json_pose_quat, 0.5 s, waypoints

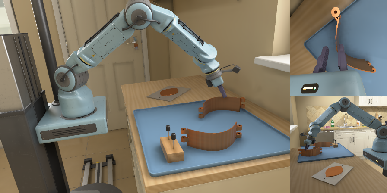R 705 -151 82, 39 -18 -90, -41 -91 0, 26. Base. Camera 238 -964 406, 14 94 -33, 98 -17 -9
{"arm": {"position": [0.705, -0.151, 0.082], "rotation": [0.046, 0.954, -0.202, 0.216], "gripper": 0.026}, "base": [0.000, 0.000, 0.000]}

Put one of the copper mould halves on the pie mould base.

{"arm": {"position": [0.707, -0.147, 0.057], "rotation": [0.045, 0.953, -0.203, 0.220], "gripper": 0.012}}
